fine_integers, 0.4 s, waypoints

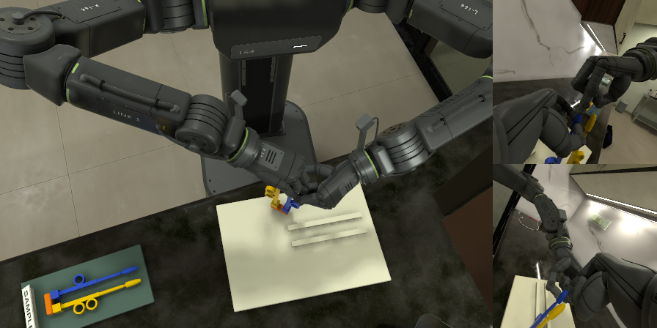R 451 -25 208, 9 34 -94, 49 81 33, 0, tips 18 37 68, 15 39 104, 5 36 63, -8 34 56, -18 32 50. L 449 -30 174, -37 -81 -45, -89 45 -7, 1, tips 15 -28 90, 16 -47 92, 6 -37 56, -8 -35 50, -18 -34 45. Base. Camera 715 -152 898, -40 6 -91, 14 99 0
45149,-2534,20784,-8077,-29845,-5536,0,1793,3672,6785,1460,3914,10427,478,3640,6290,-804,3400,5562,-1842,3249,5002,44898,-2985,17439,10722,-18371,7502,116,1511,-2813,9031,1579,-4686,9153,561,-3692,5576,-816,-3513,4958,-1832,-3426,4492,0,0,0

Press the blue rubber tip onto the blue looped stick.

45152,-2622,20236,-8086,-29831,-5505,0,1791,3699,6793,1368,4268,10510,477,3640,6282,-823,3333,5629,-1837,3251,4994,44907,-2933,17246,10727,-18378,7504,11,1579,-3183,8920,1643,-4279,8992,559,-3689,5539,-818,-3515,4920,-1819,-3426,4456,2,-16,-1
